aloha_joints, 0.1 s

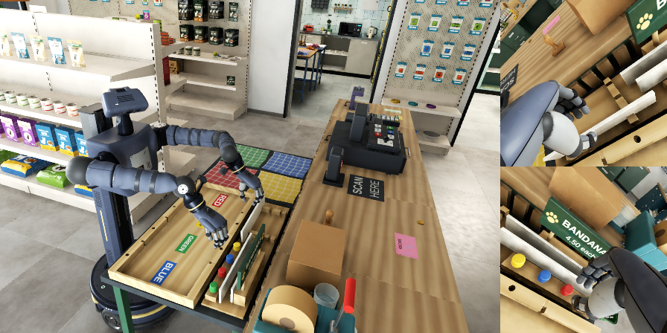R joints -47 140 42 83 105 -47 33, 657 -287 172, 0 0 -100, 100 5 0, 18, tips 15 30 125, 21 63 125, 4 63 125, -12 64 122, -28 66 109. L joints 93 13 -77 74 56 -86 61, 662 12 143, 0 0 -100, -100 -4 0, 30, tips 15 -25 124, 21 -69 125, 4 -70 125, -12 -70 122, -28 -72 109. Torso joints 543. Base. Camera 1049 -1034 929, -31 82 -49, 92 38 5
[1.621, 0.223, -1.342, 1.294, 0.981, -1.504, 1.057, 0.31, 0.015, -0.025, 0.124, 0.021, -0.069, 0.125, 0.004, -0.070, 0.125, -0.012, -0.070, 0.122, -0.028, -0.072, 0.109, -0.816, 2.440, 0.739, 1.452, 1.826, -0.817, 0.570, 0.18, 0.015, 0.030, 0.125, 0.021, 0.063, 0.125, 0.004, 0.063, 0.125, -0.012, 0.064, 0.122, -0.028, 0.066, 0.109, 0.543, 0.000, 0.000, 0.000]

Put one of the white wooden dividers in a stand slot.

[1.601, 0.249, -1.344, 1.298, 0.973, -1.481, 1.041, 0.31, 0.015, -0.024, 0.124, 0.021, -0.069, 0.125, 0.004, -0.070, 0.125, -0.012, -0.071, 0.122, -0.027, -0.071, 0.109, -0.885, 2.486, 0.751, 1.384, 1.831, -0.781, 0.564, 0.18, 0.015, 0.030, 0.125, 0.021, 0.063, 0.125, 0.004, 0.063, 0.126, -0.012, 0.064, 0.122, -0.028, 0.066, 0.109, 0.543, 0.000, 0.000, 0.000]
